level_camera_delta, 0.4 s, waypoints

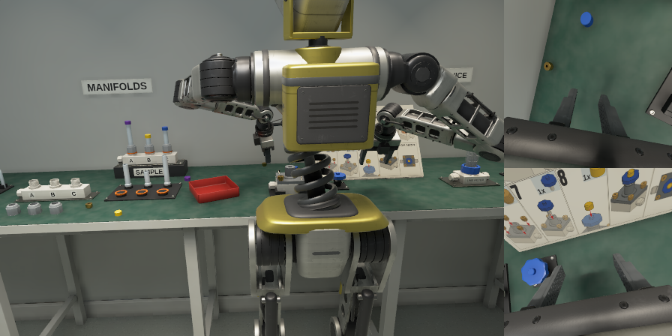R 424 345 1146, 1 85 52, 100 0 -1, 76. L 49 361 1299, 7 90 44, 14 42 -90, 34. Base. Camera 451, -1 30 95, 100 3 0

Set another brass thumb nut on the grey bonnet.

R500500500 L494515588514417444500 B500500500
